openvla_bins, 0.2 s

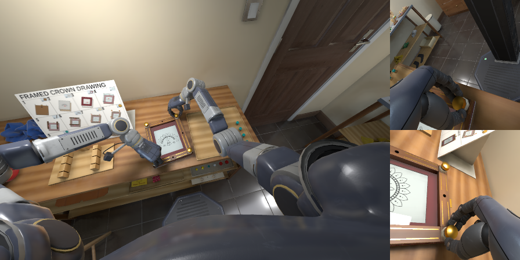R -111 -93 783, 0 54 84, -99 -11 7, 19, tips 15 30 124, 24 65 126, 7 64 125, -9 40 66, -21 39 59. L -195 153 627, 0 53 84, -89 -38 24, 19, tips 16 -27 124, 24 -62 127, 7 -61 126, -10 -42 56, -22 -42 51. Base. Head -13 57. Camera 1467, 0 -54 -84

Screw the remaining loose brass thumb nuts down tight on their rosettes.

127 128 127 127 168 192 7 128 130 127 128 127 128 128 127 128 128 128 127 128 128 127 128 128 128 128 88 64 63 128 131 128 128 125 128 128 125 128 128 128 128 128 128 128 128 128 128 128 128
